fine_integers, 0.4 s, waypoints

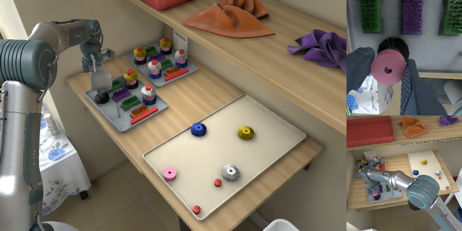R 470 468 83, 0 0 -100, -23 -97 0, 40. Base. Camera 155 -412 816, 43 57 -70, 79 -61 -1
46979,46759,8342,-31199,3572,-15,4049,0,0,0

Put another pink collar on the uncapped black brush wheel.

46979,46759,4742,-31192,3692,-63,2997,-1,-2,1
